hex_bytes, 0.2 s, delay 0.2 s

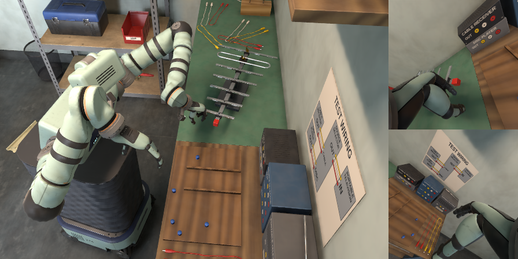R -137 681 494, 0 100 0, 95 0 -31, 81, tips 13 -10 103, 18 89 104, 3 90 105. L 12 1006 915, 0 100 1, -92 0 -40, 14, tips 13 -21 104, 13 -58 105, 5 -37 62. Base. Camera 1134, 0 76 65, 100 1 0

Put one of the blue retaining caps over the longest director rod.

8027FC7FE800800800000800800800800800800800800800800800800800800800D2F80080080080080080080080080085566F7FF
